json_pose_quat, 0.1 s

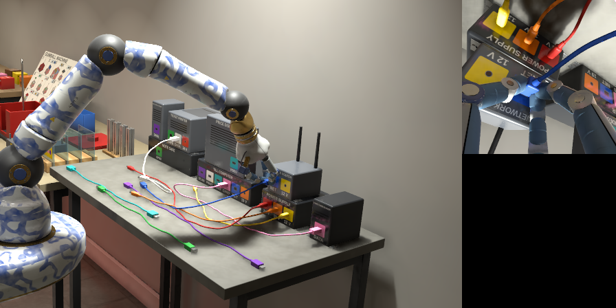R 652 -207 118, 52 5 -85, -9 100 0, 5, tips 0 -22 145, 2 2 145, -6 2 147. Base. Camera -424 -1419 653, 59 75 -28, 80 -60 6
{"arm": {"position": [0.652, -0.207, 0.118], "rotation": [0.272, -0.042, 0.961, 0.013], "gripper": 0.005, "thumb": [0.000, -0.022, 0.145], "index": [0.002, 0.002, 0.145], "middle": [-0.006, 0.002, 0.147]}, "base": [0.000, 0.000, 0.000]}

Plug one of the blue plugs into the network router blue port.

{"arm": {"position": [0.651, -0.207, 0.118], "rotation": [0.272, -0.043, 0.961, 0.013], "gripper": 0.051, "thumb": [0.000, 0.013, 0.121], "index": [-0.037, -0.021, 0.094], "middle": [0.039, -0.022, 0.090]}}
